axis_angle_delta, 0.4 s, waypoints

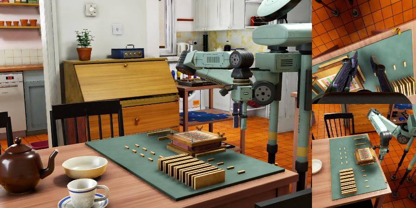R 420 245 879, 0 5 -100, -3 100 5, 33. Base. Camera 946 1600 1199, -14 -98 -16, -99 15 -2

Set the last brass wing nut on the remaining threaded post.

position: -6.9 11.5 -0.9; rotation: 0.31 0.05 0.95 7.1; gripper: 3.6
base: 0.0 0.0 0.0
